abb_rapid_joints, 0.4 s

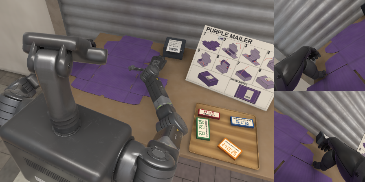R joints 58 -1 -53 55 -13 -44 59, 727 24 811, 50 5 -87, 86 7 50, 53, tips 15 14 124, 21 82 125, 4 82 125, -12 83 122, -28 85 109. L joints 44 45 -33 70 27 -27 28, 692 424 812, 50 4 -87, -86 -7 -50, 54, tips 15 -13 125, 21 -82 125, 4 -83 125, -12 -83 122, -28 -85 109. Torso joints 238. Base. Camera -182 -280 1651, 61 28 -74, 42 -91 1
T_ROB_R: MoveAbsJ [58.3,-0.9,-53.1,55.0,-12.6,-44.0,59.2], vmax, fine, tool0;
T_ROB_R: g_MoveTo 52.7;
T_ROB_R: Set_thumb [14.8,14.4,124.3];
T_ROB_R: Set_index [21.0,81.8,125.0];
T_ROB_R: Set_middle [4.1,82.3,125.3];
T_ROB_R: Set_ring [-12.4,83.3,121.7];
T_ROB_R: Set_little [-27.6,84.9,109.4];
T_ROB_L: MoveAbsJ [43.9,44.6,-33.3,70.3,27.4,-27.0,28.2], vmax, fine, tool0;
T_ROB_L: g_MoveTo 54.3;
T_ROB_L: Set_thumb [15.2,-13.2,124.8];
T_ROB_L: Set_index [21.0,-82.3,125.2];
T_ROB_L: Set_middle [4.1,-82.6,125.1];
T_ROB_L: Set_ring [-12.4,-82.9,121.6];
T_ROB_L: Set_little [-27.5,-84.9,109.3];
Set_torso [237.6];
Set_base [0.0,0.0,0.0];

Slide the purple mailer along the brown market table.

T_ROB_R: MoveAbsJ [54.9,4.2,-53.8,67.5,-5.5,-49.4,52.8], vmax, fine, tool0;
T_ROB_R: g_MoveTo 58.8;
T_ROB_R: Set_thumb [14.8,8.2,124.3];
T_ROB_R: Set_index [21.0,82.1,125.5];
T_ROB_R: Set_middle [4.1,82.4,125.8];
T_ROB_R: Set_ring [-12.5,83.5,121.6];
T_ROB_R: Set_little [-27.5,84.4,109.4];
T_ROB_L: MoveAbsJ [37.8,51.2,-32.5,81.0,30.6,-30.2,29.7], vmax, fine, tool0;
T_ROB_L: g_MoveTo 59.0;
T_ROB_L: Set_thumb [14.8,-8.3,123.8];
T_ROB_L: Set_index [21.0,-81.8,125.6];
T_ROB_L: Set_middle [4.1,-83.0,125.2];
T_ROB_L: Set_ring [-12.5,-82.6,121.6];
T_ROB_L: Set_little [-27.6,-84.7,109.3];
